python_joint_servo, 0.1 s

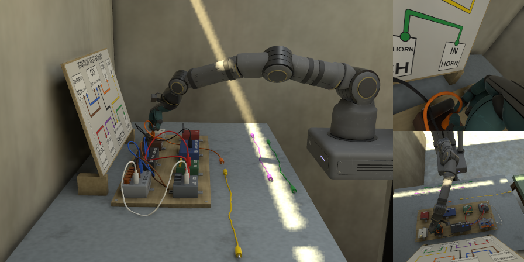R joints -14 71 -48 53 25 38 58, 698 -130 76, 21 10 -97, 45 -89 0, 0, tips 14 30 91, 16 46 92, 5 36 62. Torso joints 521. Base. Camera 536 1353 470, 1 -97 -26, -100 -1 1
arm.servo_j([-0.252, 1.237, -0.840, 0.917, 0.428, 0.657, 1.005])
arm.gripper.move(0.000)
arm.move_thumb(0.014, 0.030, 0.091)
arm.move_index(0.016, 0.046, 0.092)
arm.move_middle(0.005, 0.036, 0.062)
torso.move(0.521)
base.move(0.000, 0.000, 0.000)

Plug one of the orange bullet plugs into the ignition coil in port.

arm.servo_j([-0.257, 1.236, -0.838, 0.931, 0.429, 0.646, 1.003])
arm.move_thumb(0.015, 0.036, 0.088)
arm.move_index(0.016, 0.041, 0.089)
